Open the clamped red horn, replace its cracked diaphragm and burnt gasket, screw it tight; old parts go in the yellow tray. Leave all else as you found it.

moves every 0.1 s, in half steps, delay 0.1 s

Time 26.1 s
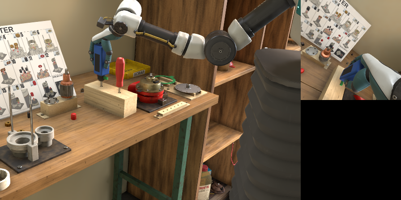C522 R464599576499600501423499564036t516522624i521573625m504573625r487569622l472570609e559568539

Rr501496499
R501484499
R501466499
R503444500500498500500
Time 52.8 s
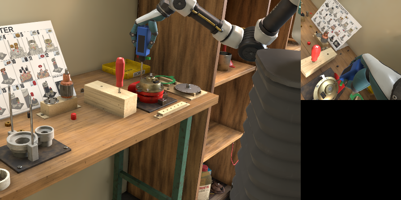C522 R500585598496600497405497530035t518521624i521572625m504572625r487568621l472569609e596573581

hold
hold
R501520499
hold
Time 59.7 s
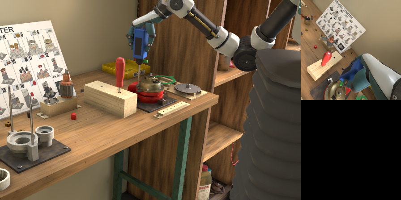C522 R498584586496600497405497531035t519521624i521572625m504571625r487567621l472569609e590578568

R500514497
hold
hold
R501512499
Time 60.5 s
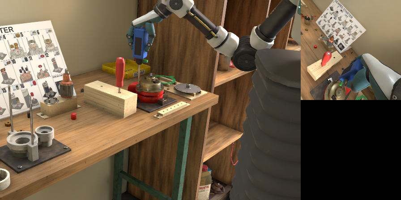C522 R498584587496600497405498531035t519521624i521572625m504572625r487567621l472569609e589578568

hold
hold
hold
R503496497
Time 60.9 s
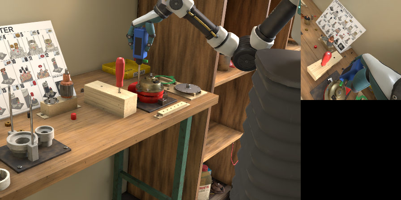C522 R498584587496600497405498531035t519521624i521572625m504572625r487567621l472569609e589578568

R503480497
R500476497
R497478495
R491478484501504501500
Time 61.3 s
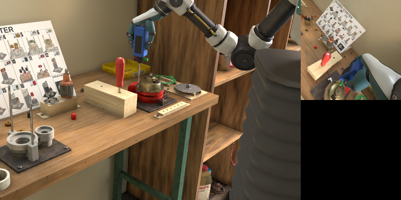C522 R498582587497600497405499531036t518521624i521572625m504572625r487568621l472569609e588577569

R480472474501510501500
R453472471500518500500
R426476471500522500500
R409480472500524500500
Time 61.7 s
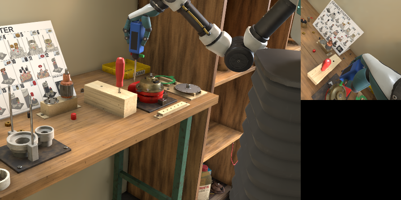C522 R492578583497600497407498538036t518521624i521572625m504572625r487568621l472569609e579577559

R405484477501524501500
R410486481501522501500
R423488481501520501500
R451500488501512501500
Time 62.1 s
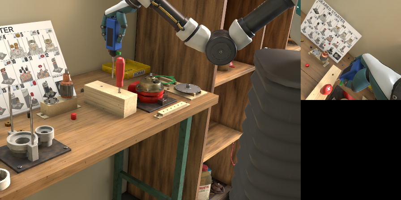C522 R472576578497600497415499553036t518521624i521572625m504572625r487568621l472569609e560567545

R477514493501506501500
R494512497
R501500499
hold
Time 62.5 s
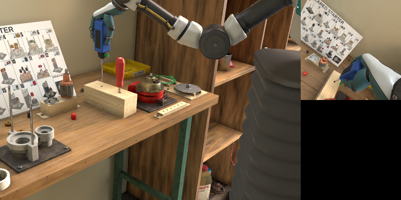C522 R465578576496600498419498558036t518521624i521572625m504572625r487568621l472569609e556564542

hold
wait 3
R504494498
hold
hold
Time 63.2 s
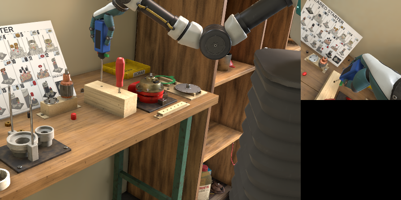C522 R465578576496600498419498558036t518521624i521572625m504572625r487568621l472569609e556564542

hold
R503504497
R503514497
R503516497
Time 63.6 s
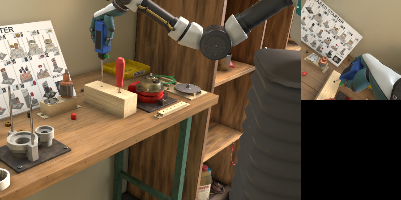C522 R465579576496600498419498558036t518521624i521572625m504572625r487568621l472569609e556564542

R503510497
R503508497
R503506497
hold
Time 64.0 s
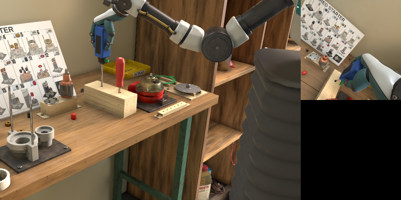C522 R465583576496600498419498558036t518521624i521572625m504572625r487568621l472569609e558566542

hold
hold
R503510497
R503524497
R503538497
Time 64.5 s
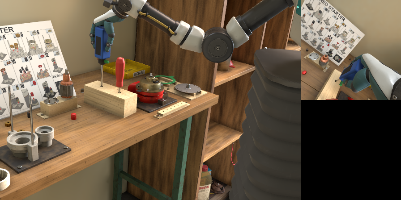C522 R465584576496600498419498558036t518521624i521572625m504572625r487568621l472569609e558566542

R501542499
R501540499
R501530499
R503518497
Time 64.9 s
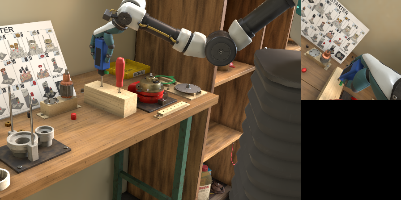C522 R465594576496600498419498558036t518521624i521572625m504572625r487568621l472569609e561569542

R503510497
R503502497t502533489r501496499
hold
hold
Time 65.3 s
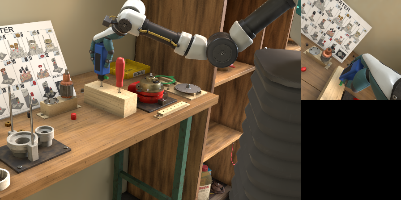C522 R465598576496600498419498558036t518521624i521572625m504572625r487568621l472569609e562570541

hold
R501496499t500517496i499490498m500495499r500498500
Rt499500500i500499500m500500501r500501500
Rt500498500i500502500m500502500r500502500l500502500
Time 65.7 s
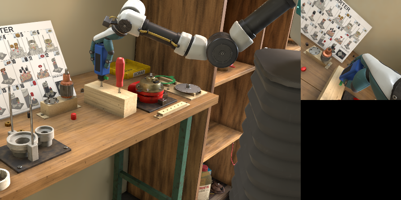C522 R465599576496600498419498558036t519521624i521573626m504572625r487568622l472569609e562570541

Rt500496500i500504500m500504500r500504500l500505500
R503496497t499490500i500510500m500510500r500514500l500516500
Rt498480499i500519499m500518500r500521500l499523498
Rt497484500i500515500l500519498
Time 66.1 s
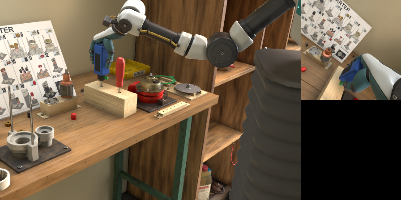C522 R465598576496600498419498558051t518514624i521580626m504579626r487576622l472579610e562569541

Rt498491500r500512500
Rt498499500i500501500
hold
hold
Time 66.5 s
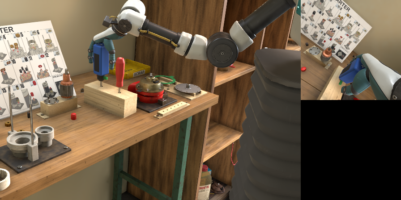C522 R465598576496600498419498558075t515502624i521591625m504592625r487592622l472594608e562569541

hold
R506492503
R510488509
R519484520
R530484530
R538480542
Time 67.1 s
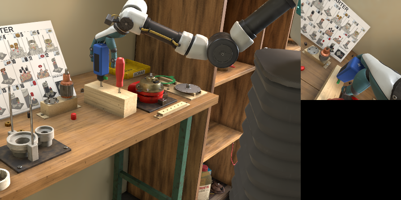C522 R467597579496600498419498558075t515502624i521591625m504592625r487592622l472594608e563570543

R544474556501504499500
R544468559501508496500
R541466556501510496500
R532470545501510496500
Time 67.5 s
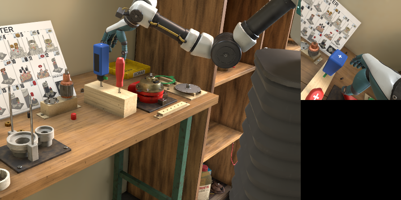C522 R476592590497600499420499561075t515502624i521591625m504592625r487592622l472594608e568572552

R521476530503506497500
R512484516503504497500
hold
hold
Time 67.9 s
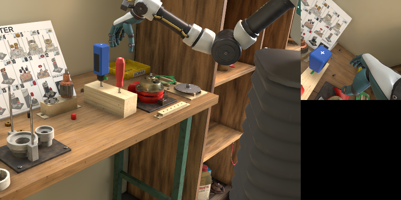C522 R481588598500600500424500565075t515502624i521591625m504592625r487592622l472594608e569571558

hold
R501496499i500501500m500499500
Rt500497500i498505500m500488499r500493499l501498501
Rt500492500i496510500m501468483r500474492l503480503
Rt500488499i495510499m502455461r502454470l506453491
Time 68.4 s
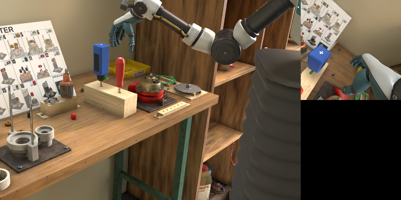C522 R481588598500600500424500565075t515501624i521593625m504589625r487591622l472594608e569571558

Rt500489499i496509498m502466454r503456450l507447465
Rr503475455l504467452
hold
Rm500499495l500501484
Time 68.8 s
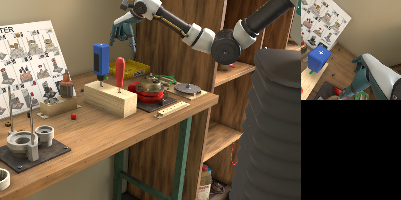C522 R481588599500600500424500565071t515488623i516604624m506544580r490540575l479537578e569571558

Rr500500498l500502495
R510498504t500512502i500488502r500500498l500501497
R525502511
R545506527t500513501i500488501
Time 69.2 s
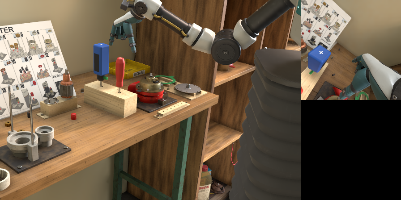C522 R481588599500600500424500565069t515490624i515603624m506543575r490540567l478539561e570571559

R563512541t500509497i500489492
R576516550t500509492i500489489
R582518552t500511485i500488483
R581520554t501510485i501490488
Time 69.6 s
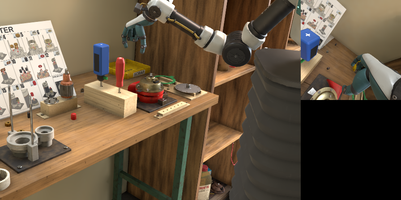C522 R494591608500600500424500565043t515506622i515584619m506543575r490540566l478539560e583575570

R578522557t501511489i501490493
R577524558t500507496i500501500
R571528561t500509497i501495498m500500498r500500498l501500498
R564534563t501504499i501496500m501500500r500501500l501500500
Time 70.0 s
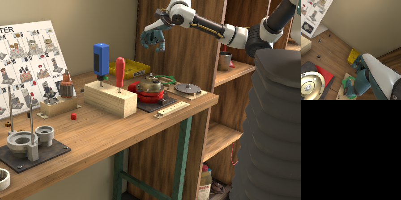C522 R511597620500600500424500565025t516519607i516574608m506543575r490540566l478539560e607570588

R560540568r500500501
R555544571m500500501r500500501
R549546571t500501500i500499500
R545548570t500500499i500498499
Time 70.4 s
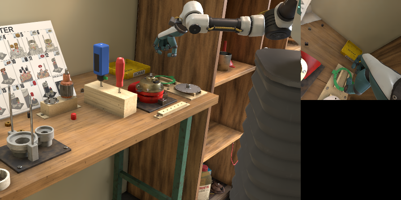C522 R525606636500600500424500565019t517523606i517570608m507543574r490540566l479539560e623555602

R543552571500502500500t500506498i501493497m500500498r500500498l500500498
R537558560t500501500i499500500m500501500r499500500l500499500
R529566545i499502501m500501500r500500501
R517562526m500500501r500500501l500500501
